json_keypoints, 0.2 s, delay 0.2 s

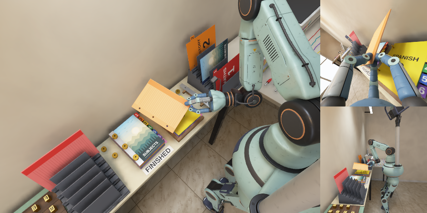R 343 65 150, 65 76 -8, 23 -30 -93, 0, tips 0 -10 146, 5 3 145, -4 3 146. Base. Camera 59 434 803, 45 -35 -82, -68 -73 -6
{"arm": {"points": [265.2, -25.7, 159.3, 340.4, 68.3, 158.9, 345.1, 62.4, 140.4], "thumb": [0.0, -9.7, 145.7], "index": [5.0, 3.3, 145.5], "middle": [-4.3, 3.2, 146.0]}, "base": [0.0, 0.0, 0.000]}

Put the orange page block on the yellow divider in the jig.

{"arm": {"points": [228.4, -55.8, 123.1, 319.3, 26.6, 142.8, 321.6, 14.1, 79.9], "thumb": [0.0, 21.1, 123.5], "index": [-28.6, -16.5, 109.3], "middle": [31.8, -17.7, 107.7]}, "base": [0.1, 0.0, 0.000]}
